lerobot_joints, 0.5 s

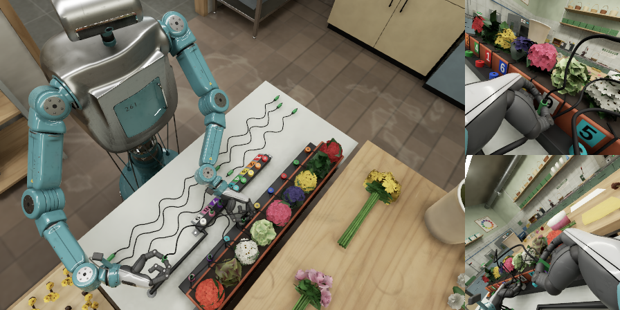R joints 35 43 -17 67 128 -52 1, 588 -295 1027, 8 99 -12, 100 -8 0, 2, tips 18 34 106, 18 57 108, 7 45 63. L joints 59 -2 -77 56 -17 -62 160, 669 -27 908, 72 -49 -49, -57 -82 0, 0, tips 20 -36 106, 19 -58 108, 6 -45 63. Torso joints 336. Base. Camera 808 -325 1945, -30 40 -87, 74 67 5
{"right_j1.pos": 35.0, "right_j2.pos": 43.2, "right_j3.pos": -17.4, "right_j4.pos": 66.8, "right_j5.pos": 128.4, "right_j6.pos": -52.2, "right_j7.pos": 0.8, "right_grip.pos": 2, "right_thumb_x.pos": 18.2, "right_thumb_y.pos": 34.1, "right_thumb_z.pos": 106.4, "right_index_x.pos": 18.5, "right_index_y.pos": 56.6, "right_index_z.pos": 107.7, "right_middle_x.pos": 6.5, "right_middle_y.pos": 44.7, "right_middle_z.pos": 62.7, "left_j1.pos": 58.6, "left_j2.pos": -1.8, "left_j3.pos": -77.4, "left_j4.pos": 56.3, "left_j5.pos": -17.3, "left_j6.pos": -61.9, "left_j7.pos": 160.5, "left_grip.pos": 1, "left_thumb_x.pos": 19.6, "left_thumb_y.pos": -35.8, "left_thumb_z.pos": 105.7, "left_index_x.pos": 19.4, "left_index_y.pos": -57.9, "left_index_z.pos": 107.8, "left_middle_x.pos": 6.4, "left_middle_y.pos": -44.8, "left_middle_z.pos": 62.9, "t1.pos": 336.4, "forward.pos": 0.0, "left.pos": 0.0, "turn_left.pos": 0.0}

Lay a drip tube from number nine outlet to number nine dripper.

{"right_j1.pos": 35.2, "right_j2.pos": 43.2, "right_j3.pos": -17.4, "right_j4.pos": 66.8, "right_j5.pos": 128.4, "right_j6.pos": -52.2, "right_j7.pos": 0.9, "right_grip.pos": 0, "right_thumb_x.pos": 18.1, "right_thumb_y.pos": 49.1, "right_thumb_z.pos": 98.3, "right_index_x.pos": 22.5, "right_index_y.pos": 40.9, "right_index_z.pos": 96.9, "right_middle_x.pos": 6.5, "right_middle_y.pos": 44.3, "right_middle_z.pos": 63.0, "left_j1.pos": 58.5, "left_j2.pos": -1.9, "left_j3.pos": -77.4, "left_j4.pos": 55.8, "left_j5.pos": -17.5, "left_j6.pos": -61.6, "left_j7.pos": 160.8, "left_grip.pos": 0, "left_thumb_x.pos": 18.6, "left_thumb_y.pos": -45.9, "left_thumb_z.pos": 100.7, "left_index_x.pos": 20.4, "left_index_y.pos": -47.9, "left_index_z.pos": 101.8, "left_middle_x.pos": 6.4, "left_middle_y.pos": -43.8, "left_middle_z.pos": 65.8, "t1.pos": 335.9, "forward.pos": 0.0, "left.pos": 0.0, "turn_left.pos": 0.0}
